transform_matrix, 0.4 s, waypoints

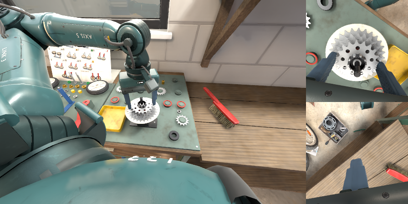R 361 -268 194, 0 0 -100, 0 100 0, 0. L 293 222 122, 0 0 -100, -72 69 0, 79. Base. Head 33 45. Camera 97 45 391, 59 39 -71, 55 -84 0
right matrix: -1.000 -0.003 0.000 0.361 -0.003 1.000 0.001 -0.268 0.000 0.001 -1.000 0.194; gripper: 0.000
left matrix: -0.691 -0.722 -0.002 0.293 -0.722 0.691 0.002 0.222 0.000 0.003 -1.000 0.122; gripper: 0.079
base: 0.000 0.000 0.000
head: 0.580 0.786

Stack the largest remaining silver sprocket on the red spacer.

left matrix: -0.691 -0.723 -0.001 0.293 -0.723 0.691 0.002 0.222 0.000 0.002 -1.000 0.117; gripper: 0.068
head: 0.577 0.786
